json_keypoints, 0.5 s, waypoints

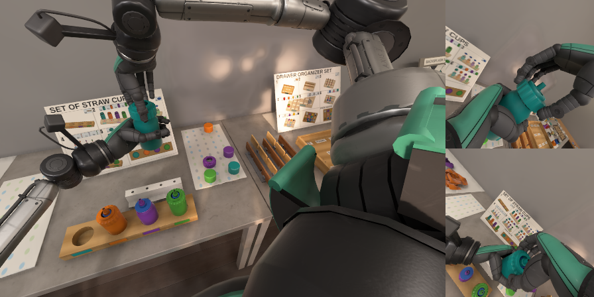R 455 -175 395, -2 4 -100, 99 -14 -2, 51, tips 15 14 125, 22 79 126, 4 82 126, -12 78 122, -28 75 109. L 436 -217 336, -52 -86 -5, -86 52 1, 11, tips 15 -27 122, 22 -60 124, 4 -45 119, -13 -51 120, -28 -65 109. Base. Head -44 42. Camera 66 -58 613, 52 -51 -68, -70 -72 1
{"right": {"points": [457.0, -180.1, 514.9, 419.7, -170.0, 395.9, 490.3, -180.3, 394.2], "thumb": [15.3, 14.1, 124.7], "index": [21.5, 78.7, 125.7], "middle": [4.2, 82.0, 125.8], "ring": [-11.8, 77.6, 121.8], "little": [-27.6, 75.3, 109.3]}, "left": {"points": [497.9, -114.0, 342.3, 422.9, -208.7, 336.2, 449.2, -224.5, 336.1], "thumb": [15.0, -26.6, 122.2], "index": [21.9, -59.5, 124.5], "middle": [4.3, -45.0, 119.4], "ring": [-12.8, -51.3, 120.4], "little": [-27.8, -64.8, 108.6]}, "base": [0.0, 0.0, 0.000], "head": [-0.773, 0.741]}

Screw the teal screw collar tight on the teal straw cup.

{"right": {"points": [461.2, -178.8, 514.6, 431.4, -150.5, 395.8, 487.5, -200.1, 393.5], "thumb": [15.1, 12.2, 125.2], "index": [21.6, 80.8, 125.7], "middle": [4.4, 84.4, 126.0], "ring": [-11.9, 79.6, 121.8], "little": [-27.6, 77.3, 109.3]}, "left": {"points": [491.7, -108.1, 342.8, 432.1, -212.5, 336.7, 450.2, -221.0, 336.6], "thumb": [15.1, -51.7, 115.2], "index": [20.8, -46.5, 120.0], "middle": [4.4, -44.9, 119.6], "ring": [-12.6, -49.8, 119.9], "little": [-25.8, -60.8, 107.7]}, "base": [0.1, 0.0, 0.000], "head": [-0.771, 0.741]}
